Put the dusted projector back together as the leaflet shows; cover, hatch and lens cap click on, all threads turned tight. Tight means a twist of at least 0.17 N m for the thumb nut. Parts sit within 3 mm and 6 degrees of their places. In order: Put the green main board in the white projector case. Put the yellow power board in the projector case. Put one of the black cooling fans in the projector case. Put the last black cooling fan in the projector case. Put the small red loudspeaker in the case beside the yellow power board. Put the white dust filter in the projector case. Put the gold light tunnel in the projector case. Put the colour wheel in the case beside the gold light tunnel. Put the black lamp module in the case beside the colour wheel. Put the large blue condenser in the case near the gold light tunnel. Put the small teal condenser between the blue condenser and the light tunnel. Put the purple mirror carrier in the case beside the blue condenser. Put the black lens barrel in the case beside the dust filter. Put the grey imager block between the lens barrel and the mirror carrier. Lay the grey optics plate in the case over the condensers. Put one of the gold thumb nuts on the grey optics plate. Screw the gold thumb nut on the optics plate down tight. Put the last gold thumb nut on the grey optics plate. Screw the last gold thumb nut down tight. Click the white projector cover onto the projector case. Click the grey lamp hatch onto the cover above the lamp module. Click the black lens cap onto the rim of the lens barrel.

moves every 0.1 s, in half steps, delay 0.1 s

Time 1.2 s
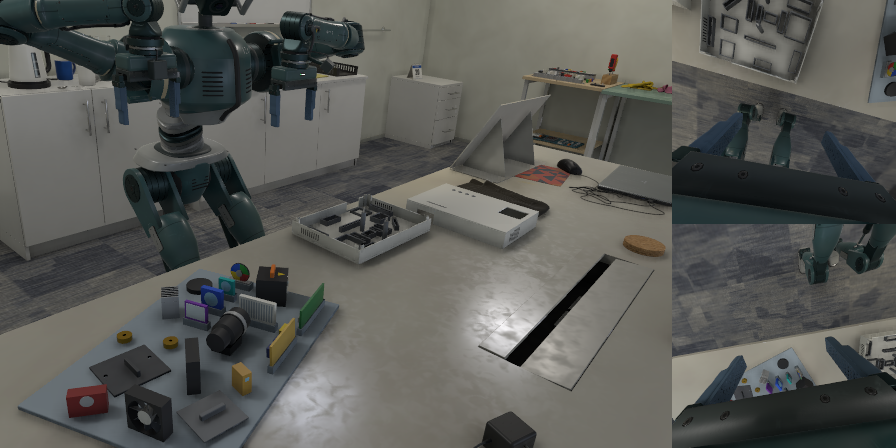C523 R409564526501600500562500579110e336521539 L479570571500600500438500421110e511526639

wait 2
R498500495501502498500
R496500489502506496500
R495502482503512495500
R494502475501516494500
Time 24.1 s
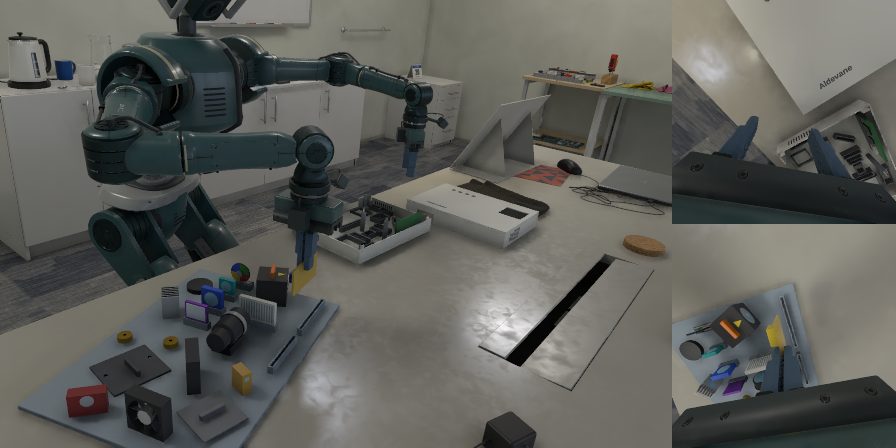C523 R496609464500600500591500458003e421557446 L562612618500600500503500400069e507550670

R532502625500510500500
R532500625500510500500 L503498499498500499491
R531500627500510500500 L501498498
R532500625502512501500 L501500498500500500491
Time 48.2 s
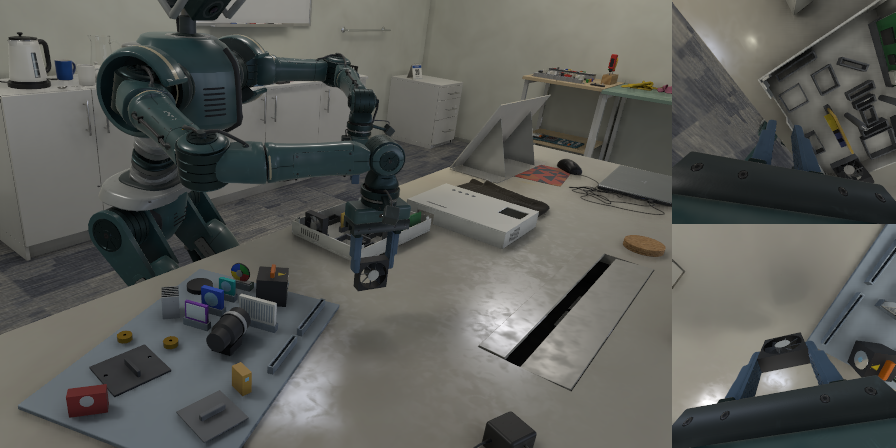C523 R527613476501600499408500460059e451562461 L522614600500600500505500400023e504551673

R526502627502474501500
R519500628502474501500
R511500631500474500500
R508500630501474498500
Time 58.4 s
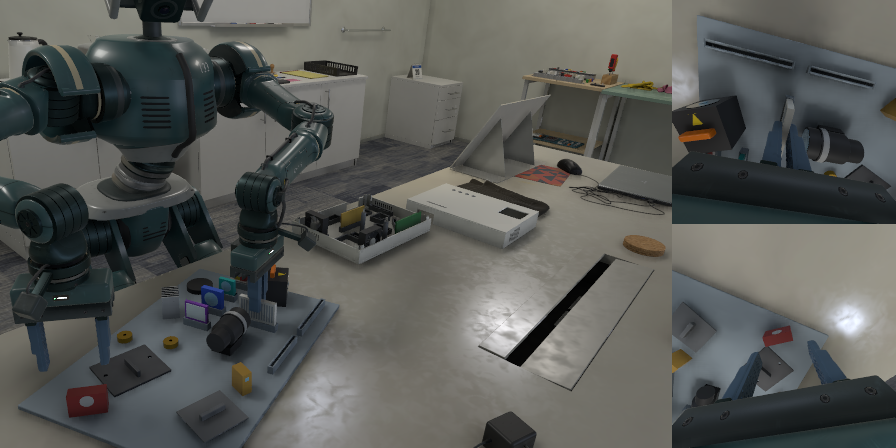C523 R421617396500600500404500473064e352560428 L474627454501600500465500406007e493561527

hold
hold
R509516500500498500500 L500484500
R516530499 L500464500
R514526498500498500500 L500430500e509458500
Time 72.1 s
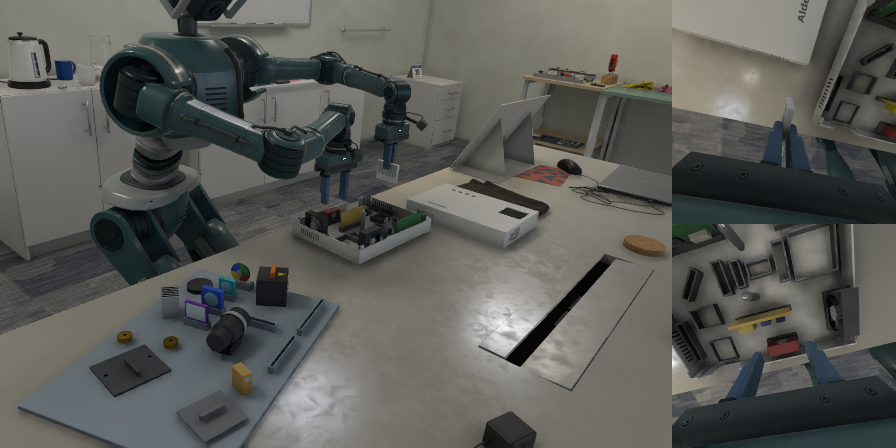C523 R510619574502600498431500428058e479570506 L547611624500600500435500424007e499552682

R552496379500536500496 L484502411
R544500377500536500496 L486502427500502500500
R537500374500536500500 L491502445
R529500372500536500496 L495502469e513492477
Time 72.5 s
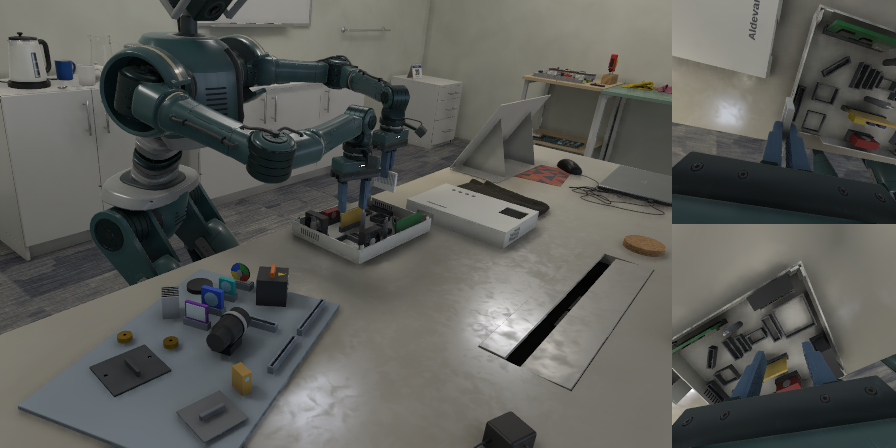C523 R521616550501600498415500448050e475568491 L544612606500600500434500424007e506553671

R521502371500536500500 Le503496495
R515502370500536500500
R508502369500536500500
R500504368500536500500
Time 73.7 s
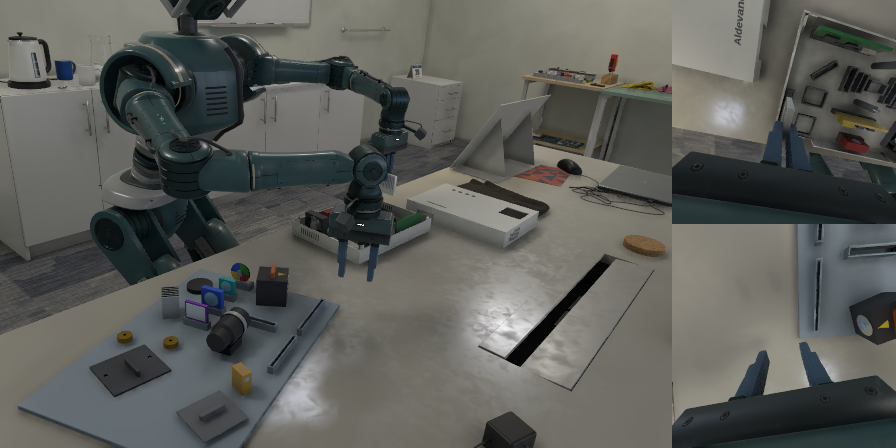C523 R518618468500600499402500521043e443565457 L543612602500600500434500425007e507553669

R437504384500534500500
R430504390499534502500
R424504394499534502500
R420504398500532500500
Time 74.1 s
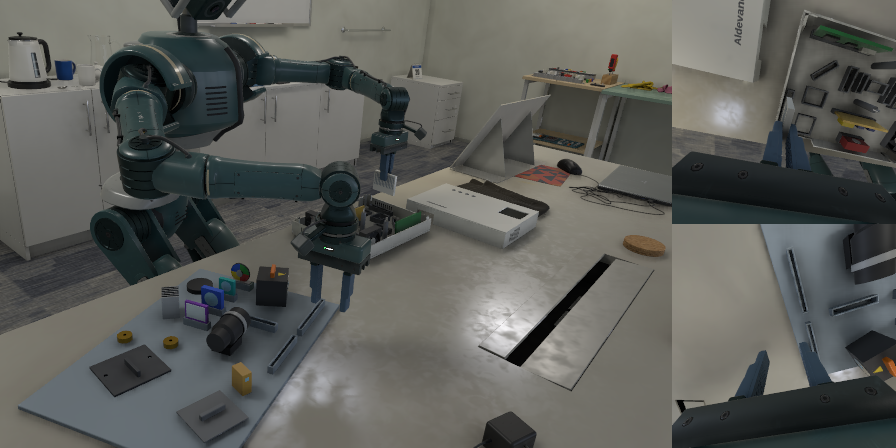C523 R505619444499600500411500545043e430563451 L543612602500600500434500425007e507553669

R416504401500532500500
R409506407498532499500
R409504415498532499500
R419502429500528500500
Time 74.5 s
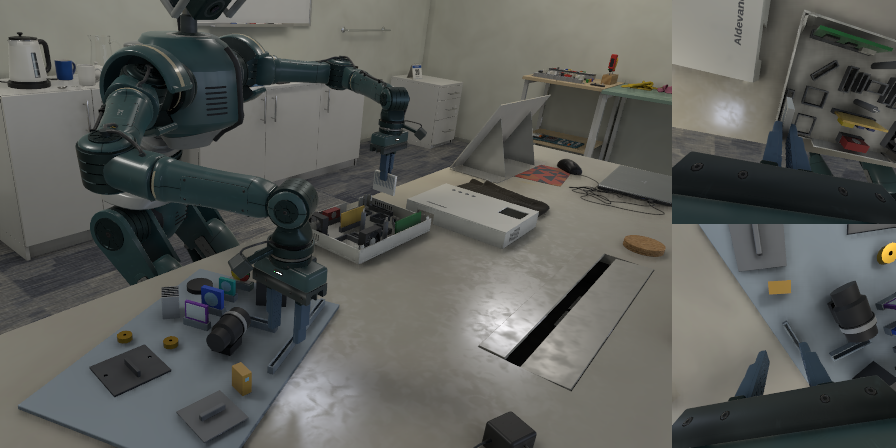C523 R488620423500600500424500565043e416561447 L543612602500600500434500425007e507553669

R439502447500520500500
R467502471500510500500
hold
hold
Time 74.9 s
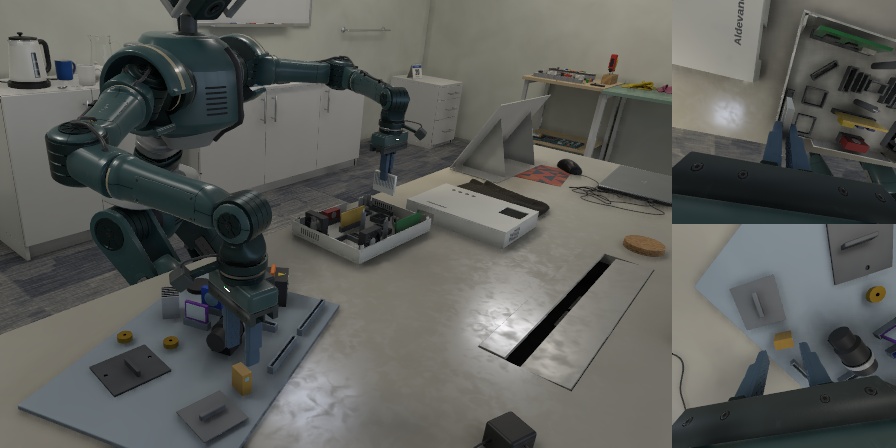C523 R474621411500600500434500576043e408559446 L543612602500600500434500425007e507553669

hold
hold
hold
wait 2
R499522502
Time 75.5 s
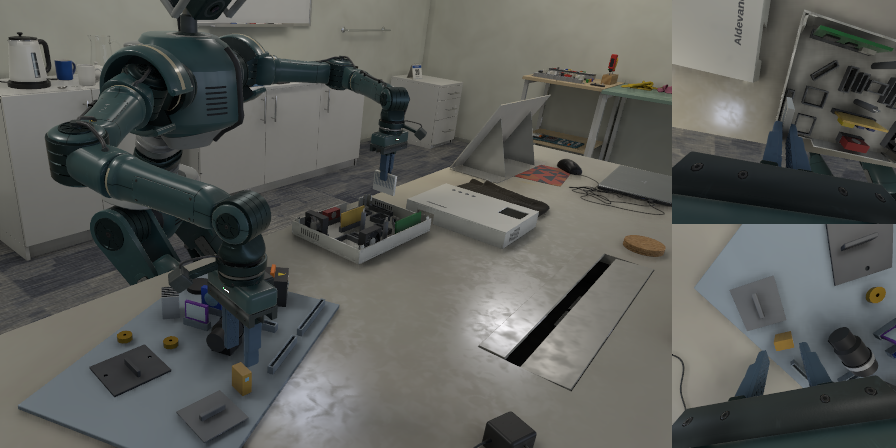C523 R475621412500600500434500575043e408559446 L543612602500600500434500425007e507553669

R499544502
R500554500498500499500
R500550500
R500532500
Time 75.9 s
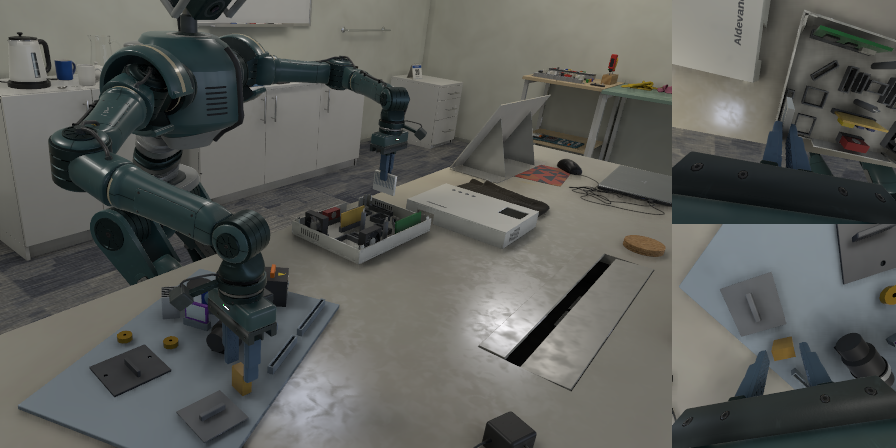C523 R475629412500600499434501575043e408561446 L543612602500600500434500425007e507553669

hold
hold
R500498500500500500496
hold
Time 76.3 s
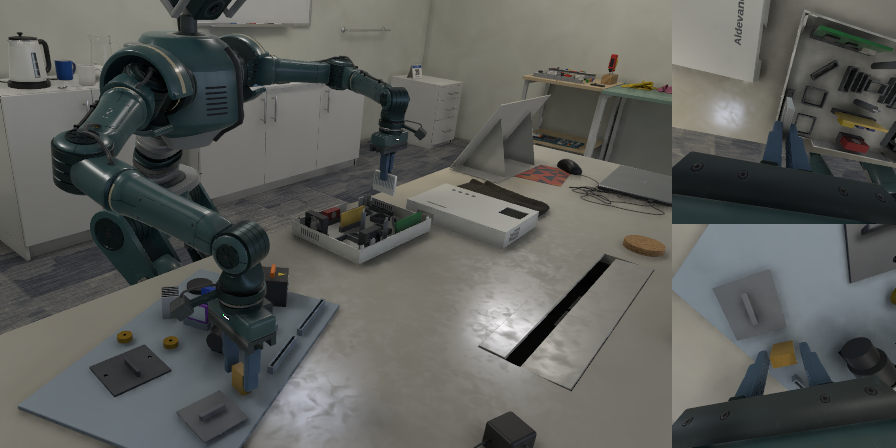C523 R474632412500600499434501575043e409562447 L543612602500600500434500425007e507553669

R500500500500500500496
R500500500500500500496
R500500500500500500496
R500500500500500500496
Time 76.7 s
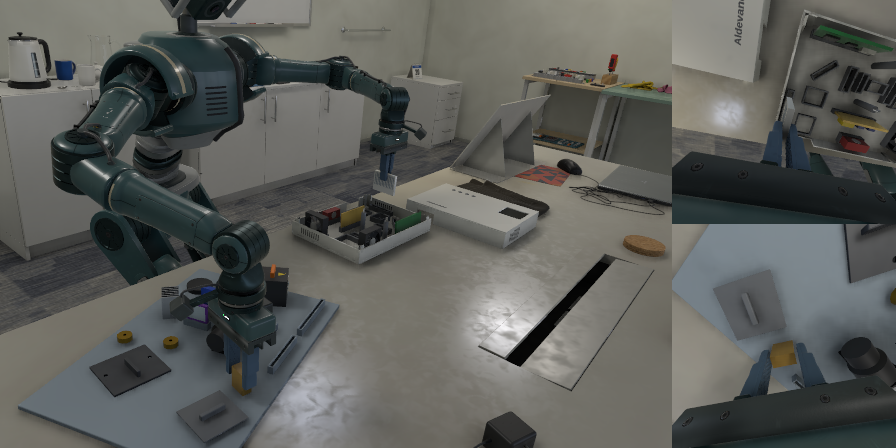C523 R474632412500600499434501575033e409562447 L543612602500600500434500425007e507553669

R500500500500500500496
R500500500500500500496
hold
R500500500500500500496
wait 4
R500466500 L498500499
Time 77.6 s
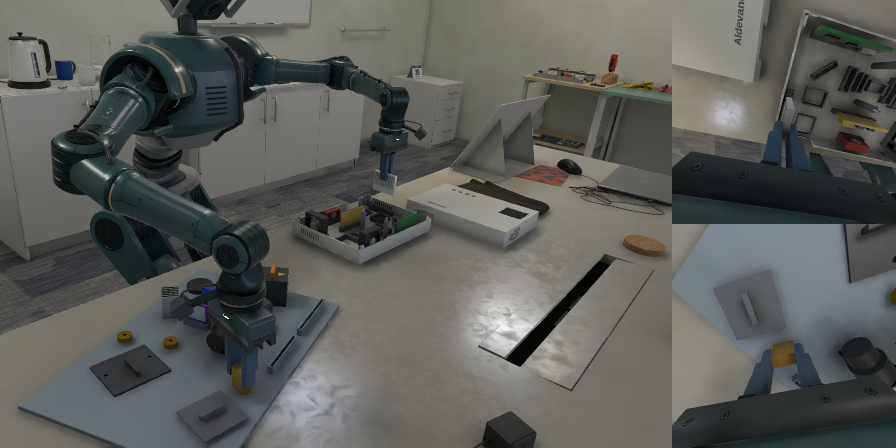C523 R474632412500600499434501575029e409562447 L543612602500600500434500425007e507553669

R506436505500496500500 L496500500
R536444537500482500500
R569478574500466500500
R585496593500456500500
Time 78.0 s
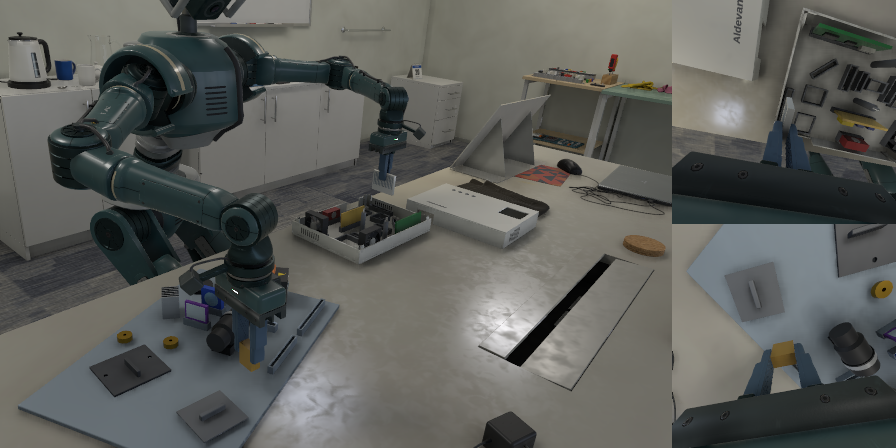C523 R479623417501600499428501570029e409560446 L542612602500600500434500425007e507553669

R586496595500454500500 L500500500
R579494599500454500500e556508508
R572492605502454501500
R564488608502452501500
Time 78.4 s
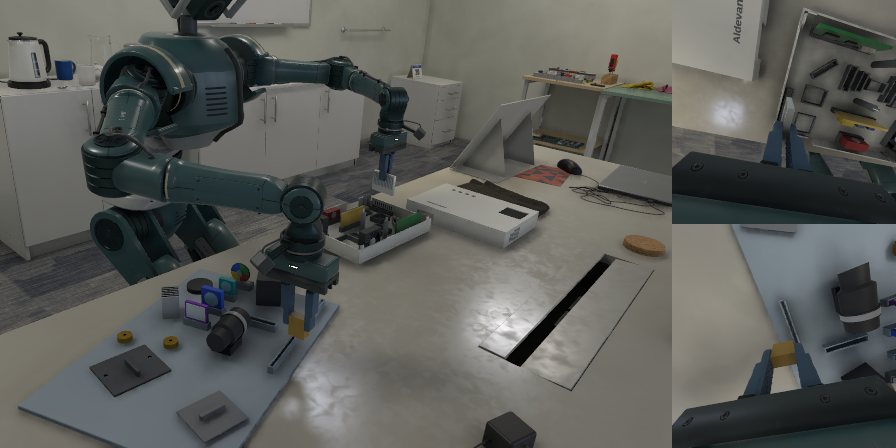C523 R496622437501600499409501542029e420563448 L543612602500600500434500425007e507553669

R560488612500452500500
R554490616500452500500
R549490618500452500500
R541488621501452498500
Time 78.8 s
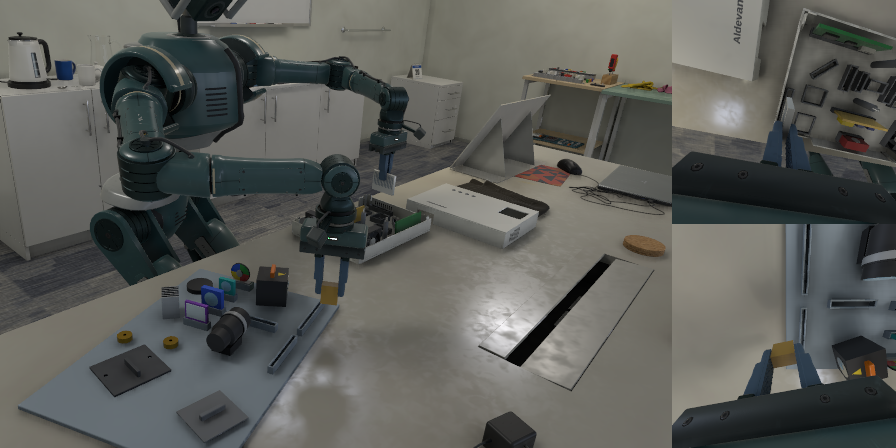C523 R508619461500600499400500509029e432565451 L543612602500600500434500425007e507553669

R533488624503452499500
R525488625502450501500
R521488625500450500500
R511488627500450500500
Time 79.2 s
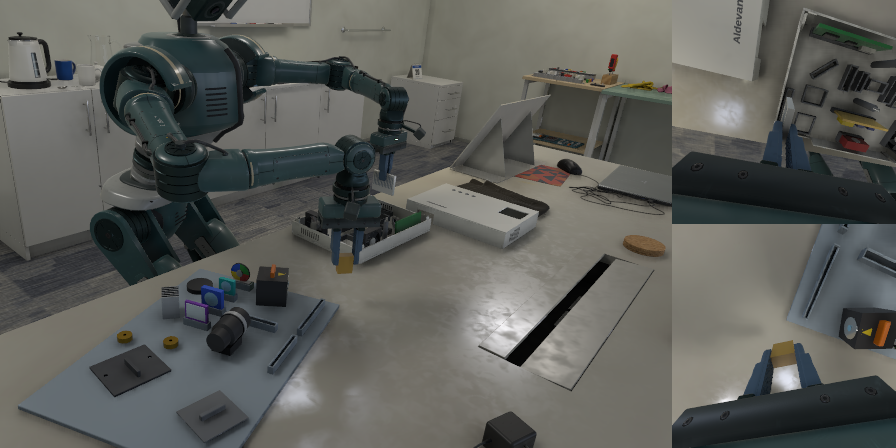C523 R515617487501600500404501473029e443566457 L543612602500600500434500425007e507553669

R503490625502450501500
R495488624502448501500e554498541
R490488626500448500500e553494543
R481486626500446500500
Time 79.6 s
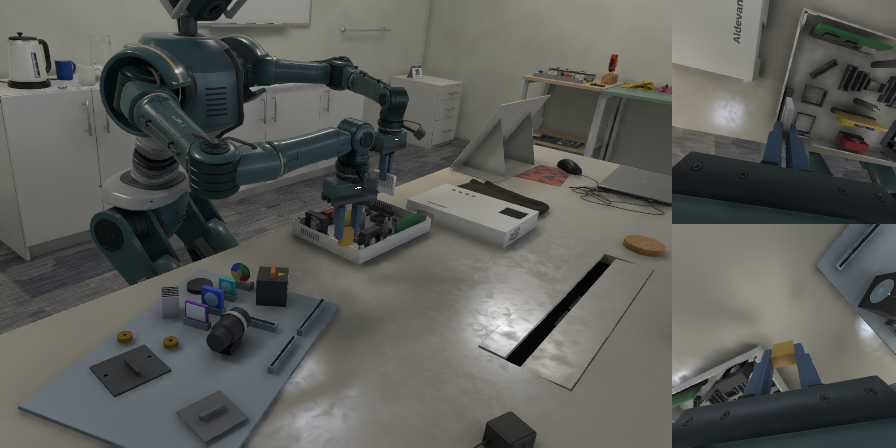C523 R515614513500600500420500440029e455567465 L543612602500600500434500425007e507553669

R475488625500446500500
R465486621500446500500
R458488617500446500500
R461490597502454501500
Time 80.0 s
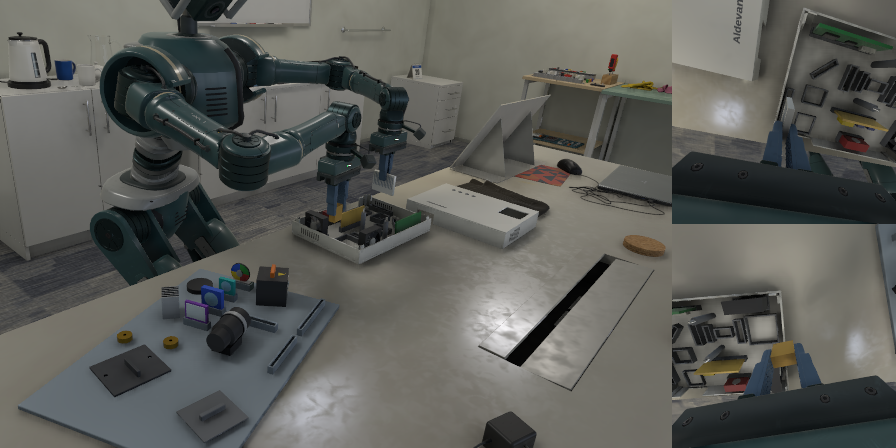C523 R509612539501600499450500414029e466567476 L543612602500600500434500425007e507553669

R467492575502464501500
R480494542502480501500
R493498514
hold
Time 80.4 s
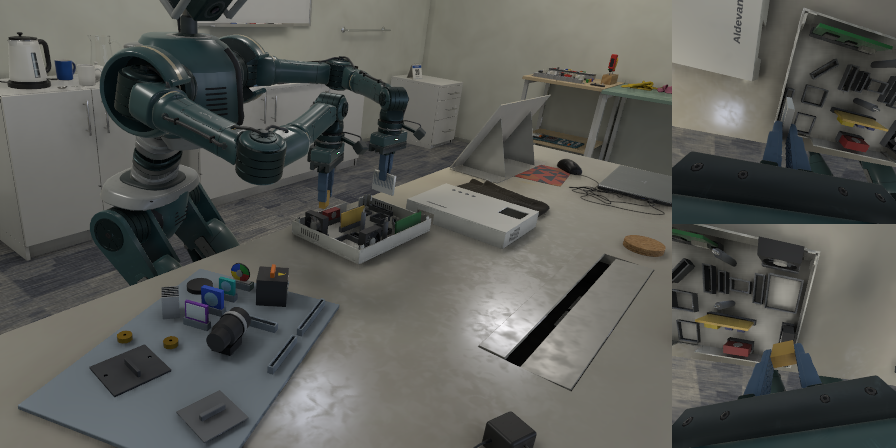C523 R503610553500600500470500405029e471566484 L543612602500600500434500425007e507553669

hold
hold
L498512495500502500500
L498526490500504500500
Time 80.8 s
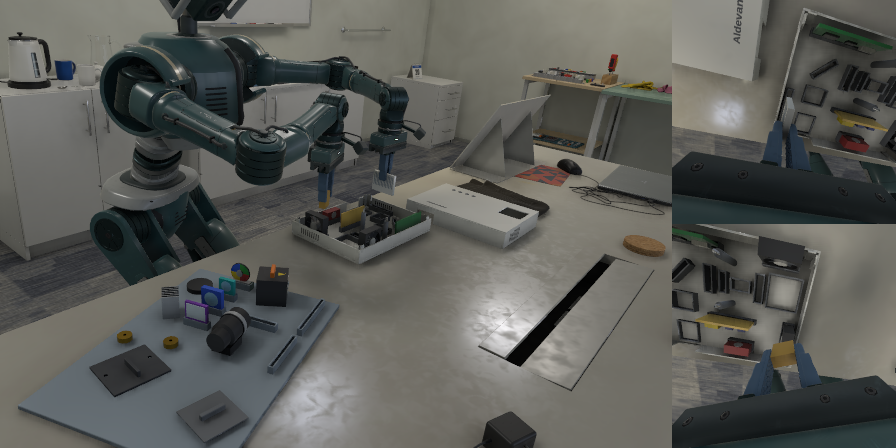C523 R503610552500600500469500405029e471567484 L543612602500600500434500425007e507553669

L499546493
L500558496e501518494
L500542500e502508496
L500516500e501502498
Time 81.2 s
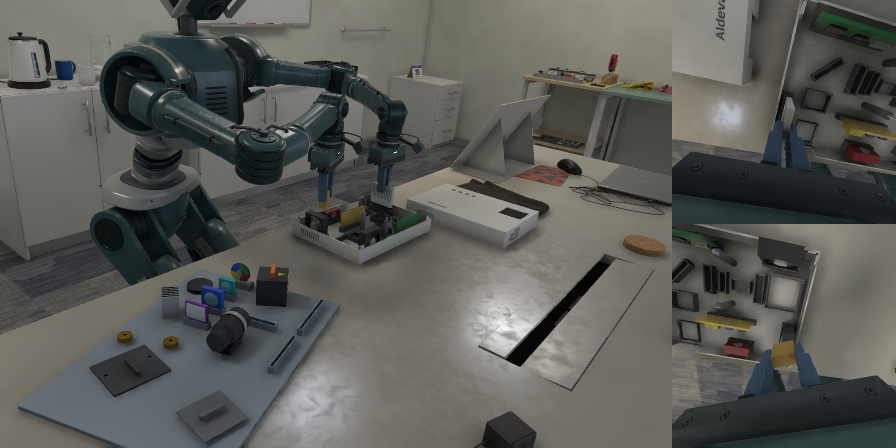C523 R503610552500600500469500405029e471566484 L542622601500600500433500426007e508556667

L500500500
hold
hold
hold
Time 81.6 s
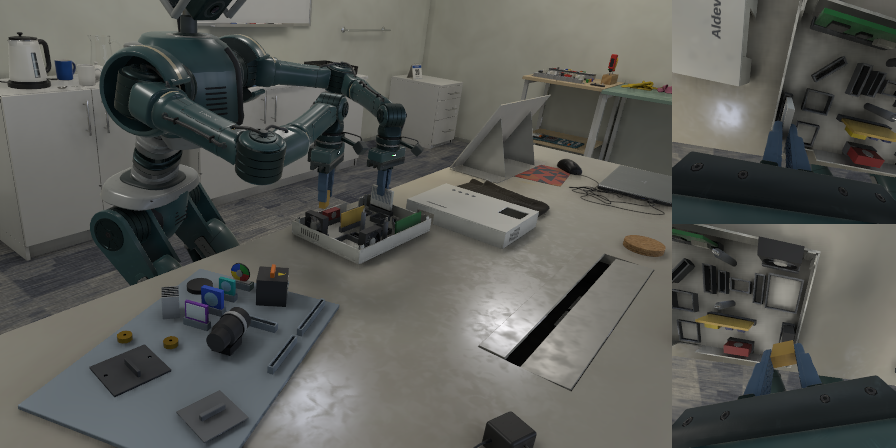C523 R503610552500600500469500405029e471566484 L542623601500600500433500426007e508557667

L500502500501502498500
L500504500
L500506500
L500508500
L500512500
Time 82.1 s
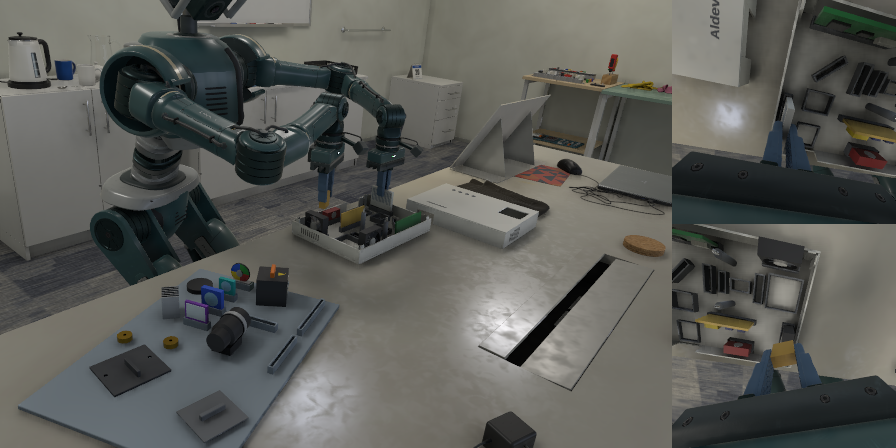C523 R503610552500600500469500405029e471566484 L542623601501600500432501426007e508557667

L500512500
L500514500
L500516500
L500518500
